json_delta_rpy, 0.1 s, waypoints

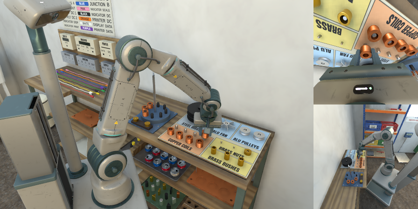R 503 102 51, 13 31 -94, -91 42 1, 32. Base. Camera 78 -622 668, 23 84 -49, 96 -29 -4

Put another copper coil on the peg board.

{"arm": {"position": {"x": 0.0, "y": 0.0, "z": -16.0}, "grip": 0.18}, "base": {"forward": -0.2, "left": 0.0, "turn_left": 0.0}}
